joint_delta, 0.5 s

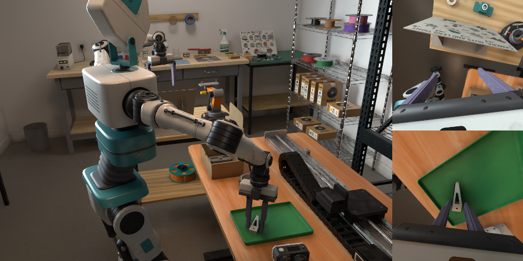R joints 85 74 -121 99 -99 65 -5, 336 -465 23, -15 -9 -98, 54 -84 0, 40. L joints 137 70 -122 100 -73 100 117, 411 411 352, 0 0 -100, 100 0 0, 128. Torso joints 388. Base. Camera -335 -1211 825, 47 80 -39, 86 -52 -3

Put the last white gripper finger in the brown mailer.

R521516511529494532488460 L500501500501500500500500
